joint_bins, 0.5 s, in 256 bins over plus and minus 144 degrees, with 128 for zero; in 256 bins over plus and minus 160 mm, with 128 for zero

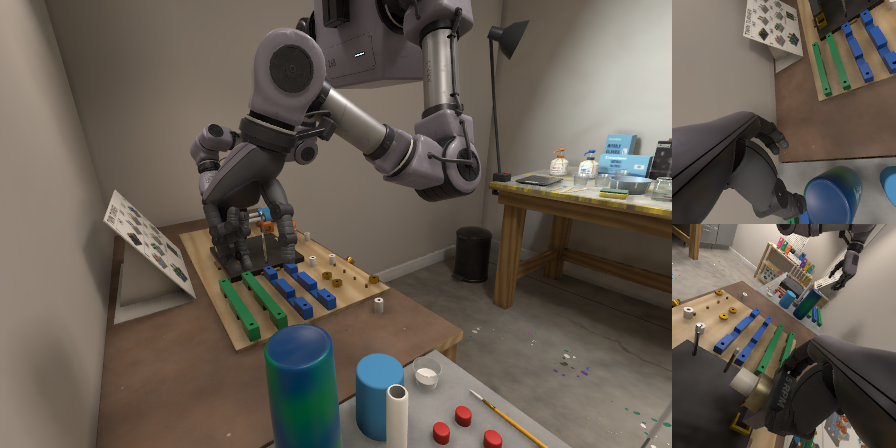R joints -3 21 111 58 -96 -70, 369 -259 190, 0 0 -100, 9 100 0, 48, tips 15 15 124, 23 78 125, 5 78 125, -12 43 56, -28 40 51. L joints 9 20 119 31 -103 -49, 449 343 298, 4 38 -92, -52 80 30, 65, tips 15 -7 125, 24 -86 125, 5 -87 125, -11 -40 66, -27 -37 60. Torso joints 796. Base. Camera 559 715 466, -48 -82 -32, -85 52 -5

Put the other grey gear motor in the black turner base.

129 125 123 125 127 121 88 128 128 128 128 128 128 128 128 128 128 128 128 128 128 128 128 128 128 128 128 128 172 128 128 128 128 128 128 128 128 128 128 128 128 128 128 128 128 128 128 128
